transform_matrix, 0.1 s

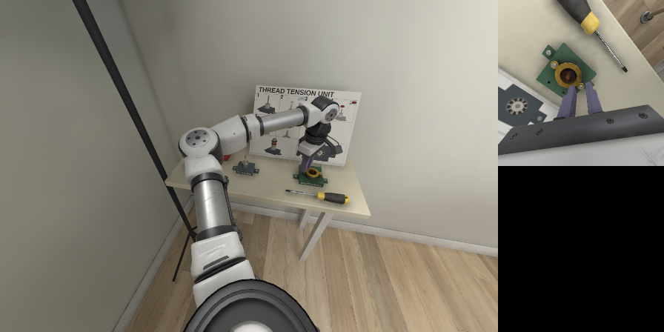R 729 -205 63, 0 0 -100, -71 71 0, 19. Base. Head 1 42. Camera 253 2 495, 74 2 -67, 2 -100 0
matrix: -0.707 -0.707 -0.002 0.729 -0.707 0.707 0.002 -0.205 0.000 0.003 -1.000 0.063; gripper: 0.019
base: 0.000 0.000 0.000
head: 0.020 0.737

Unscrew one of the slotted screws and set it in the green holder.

matrix: -0.707 -0.708 -0.002 0.730 -0.708 0.707 0.002 -0.204 0.000 0.003 -1.000 0.055
